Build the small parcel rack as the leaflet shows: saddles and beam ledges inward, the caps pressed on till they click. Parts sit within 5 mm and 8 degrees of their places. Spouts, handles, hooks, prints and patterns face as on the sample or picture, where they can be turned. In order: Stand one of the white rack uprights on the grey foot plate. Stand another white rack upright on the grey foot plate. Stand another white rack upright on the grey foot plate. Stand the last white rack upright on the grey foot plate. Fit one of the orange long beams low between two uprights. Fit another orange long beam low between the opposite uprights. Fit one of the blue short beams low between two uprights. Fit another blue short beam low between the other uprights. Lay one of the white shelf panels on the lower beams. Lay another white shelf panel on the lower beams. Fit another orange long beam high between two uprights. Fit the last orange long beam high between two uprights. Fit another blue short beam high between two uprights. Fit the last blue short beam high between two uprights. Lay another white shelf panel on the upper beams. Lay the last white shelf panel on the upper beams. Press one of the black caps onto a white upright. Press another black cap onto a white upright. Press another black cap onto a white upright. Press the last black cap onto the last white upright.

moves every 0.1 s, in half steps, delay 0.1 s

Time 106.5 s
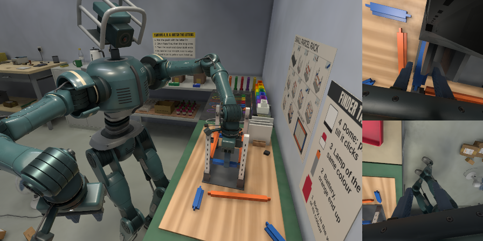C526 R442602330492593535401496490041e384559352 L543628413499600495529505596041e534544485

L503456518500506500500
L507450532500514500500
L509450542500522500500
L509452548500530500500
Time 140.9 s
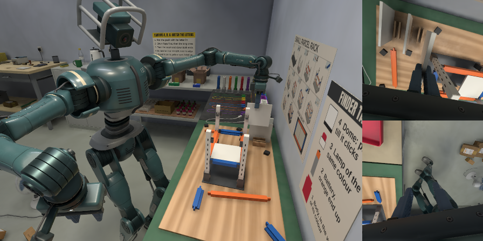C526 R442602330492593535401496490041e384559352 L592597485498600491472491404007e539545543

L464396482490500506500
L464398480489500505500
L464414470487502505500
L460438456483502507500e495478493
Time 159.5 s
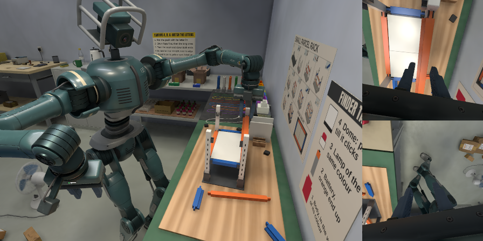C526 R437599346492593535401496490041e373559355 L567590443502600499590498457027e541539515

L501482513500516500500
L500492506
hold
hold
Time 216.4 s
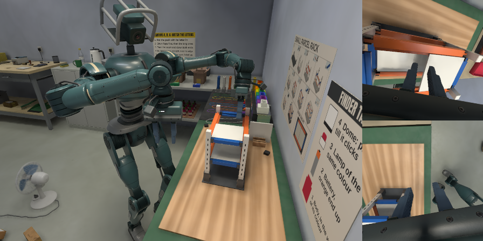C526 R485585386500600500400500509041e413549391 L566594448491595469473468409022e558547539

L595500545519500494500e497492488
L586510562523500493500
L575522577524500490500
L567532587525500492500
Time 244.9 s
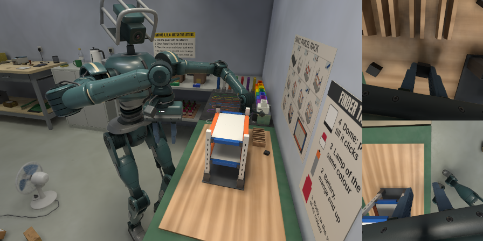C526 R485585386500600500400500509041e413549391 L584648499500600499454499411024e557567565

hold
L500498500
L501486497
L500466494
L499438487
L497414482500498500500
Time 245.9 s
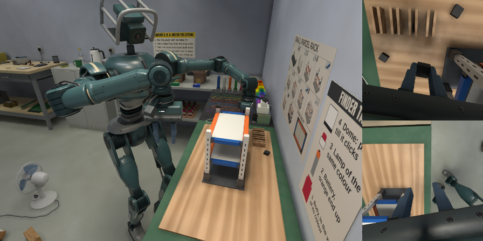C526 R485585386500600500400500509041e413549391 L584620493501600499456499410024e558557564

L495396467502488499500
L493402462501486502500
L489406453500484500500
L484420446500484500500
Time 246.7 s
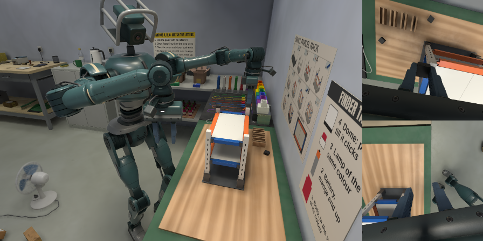C526 R485585386500600500400500509041e413549391 L577587472501600500471500404024e558546544

L497516488
L499512498
hold
hold
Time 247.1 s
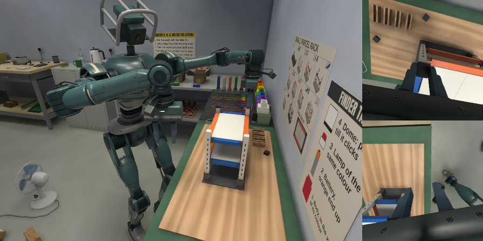C526 R485585386500600500400500509041e413549391 L577590470501600500471500404024e558547543

hold
L500502500
L500506500
L500508500
L500510500
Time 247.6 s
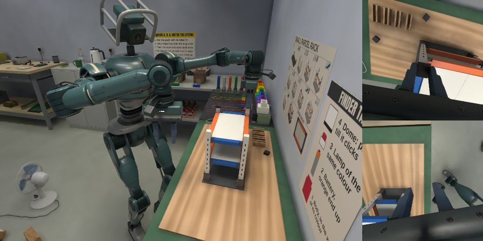C526 R485585386500600500400500509041e413549391 L577591470500600500471500404024e558547543

L500510500
L500510500
L500510500
L500510500
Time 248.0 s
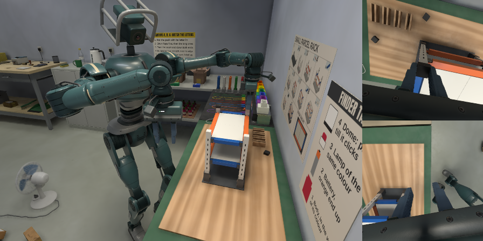C526 R485585386500600500400500509041e413549391 L577593470500600499471500404024e559548543

L500510500
L500508500
L500506500
hold
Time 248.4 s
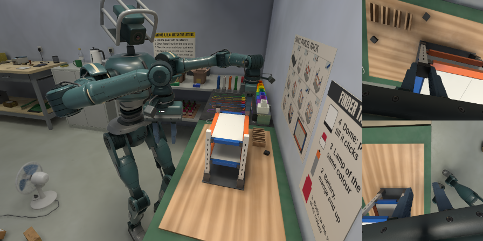C526 R485585386500600500400500509041e413549391 L577595470501600499471500404024e559549544

hold
L502506499
L502510499e500496500
L500518500
L500528500
L501536502502500499500
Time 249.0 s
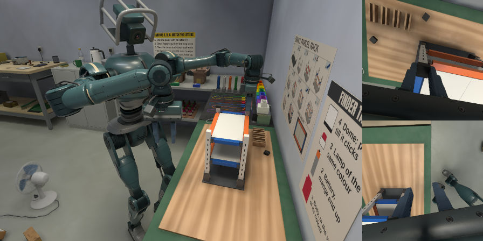C526 R485585386501600500400501509041e413549391 L577595470501600499471499404024e559548544

L503542501
L503546501
L505548502
L505550502
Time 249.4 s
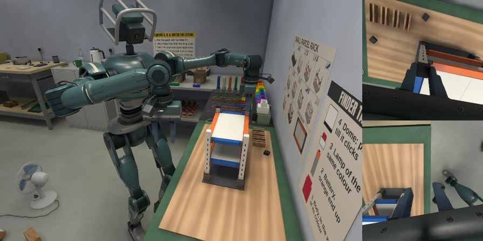C526 R484585386501600500400501509041e413549391 L576595470502600499471499404024e559549543

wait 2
L505546502
L505542502
L505534502
L503524503
L503514503
L503506501
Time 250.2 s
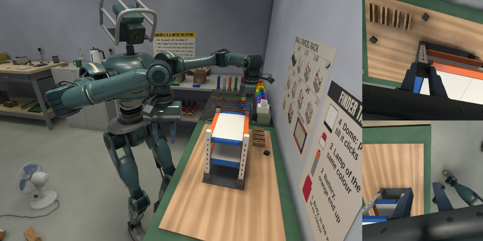C526 R485585386501600500400500509041e413549391 L576595470501600499471500404024e559549544

L503500501
L503498501
hold
hold
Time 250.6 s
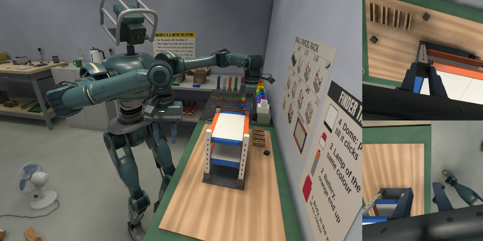C526 R485585386500600500400500509041e413549391 L577595470501600500471500404024e559549544

L500498500499500498515
hold
hold
hold
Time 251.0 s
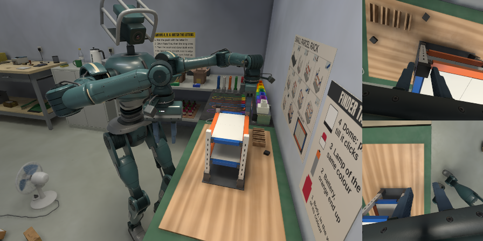C526 R485585386500600500400500509041e413549391 L577595470501600499471499404039e559548544

hold
hold
L500492500
L501480502500498500500
L504466516500494500500
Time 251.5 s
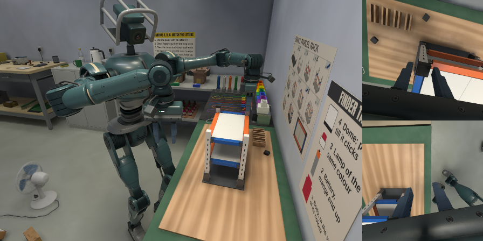C526 R485585386500600500400500509041e413549391 L577593470501600499472500404039e559548544

L505462533501490502500
L509476557501480502500
L512502575500470500500
L514536581500466500500
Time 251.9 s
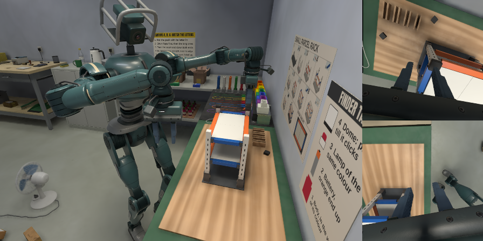C526 R485585386500600500400500509041e413549391 L578588479501600500483500401039e558546550

L513562577500464500500
L511576573500464500500
L510580572501464502500
L508582572501462502500
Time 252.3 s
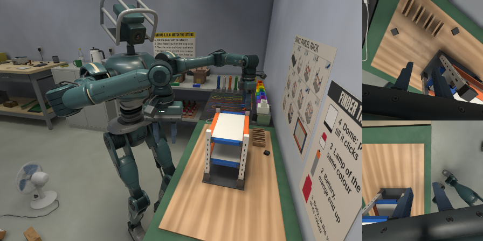C526 R485585386500600500400500509041e413549391 L582603498501600499514499401039e556554570

L508582572500462500500
L510580572500464500500
L509582570500466500500
L512586564500468500500
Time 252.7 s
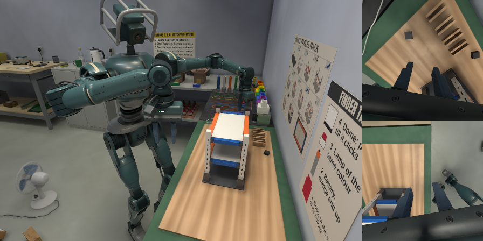C526 R485585386500600500400500509041e413549391 L584619512500600499538499407039e553558580

L513586557500470500500
L513584551500474500500e491508519
L512580545500478500500e495506509
L510560528499486498500
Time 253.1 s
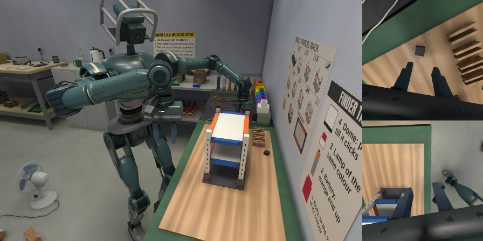C526 R485585386500600500400500509041e413549391 L586638525500600499557499418039e549561587

L504544516500492500500
L503526507
L501512502
L500504500
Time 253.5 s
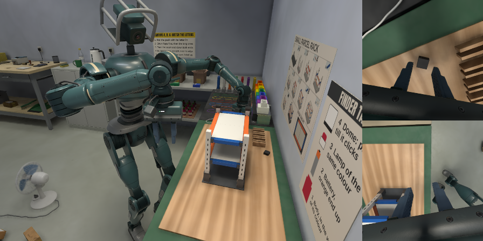C526 R485585386500600500400500509041e413549391 L588647528500600499561499421039e549563586

hold
hold
L500506500
L500514500
L500522500
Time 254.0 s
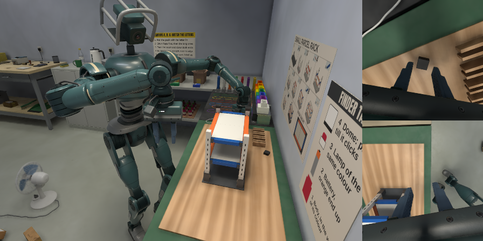C526 R485585386500600500400500509041e413549391 L588649528500600499561499421039e549563586

L502528499501502497500
L500530500
L500524500500500500500
L500516500
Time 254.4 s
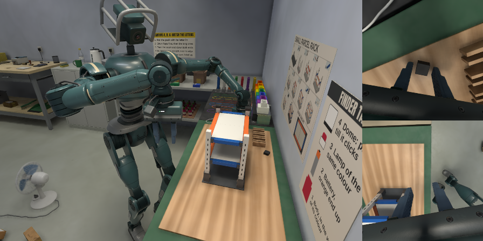C526 R485585386500600500400500509041e413549391 L588655528501600500561499420039e550565584

hold
L499502498
L500500500500500500461
L500500500
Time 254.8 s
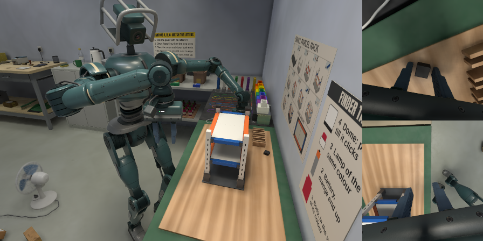C526 R485585386500600500400500509041e413549391 L588656528501600500561499420038e550565584

hold
hold
hold
L500498500
L500494500
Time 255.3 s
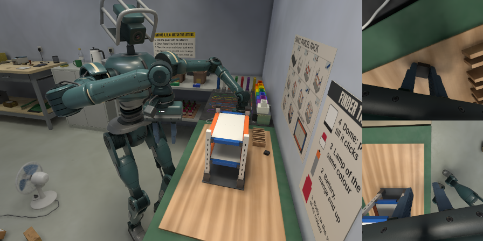C526 R485585386500600500400500509041e413549391 L588656528501600500561499420024e550565584

L500488500
L500480500
L500474500
L500474500
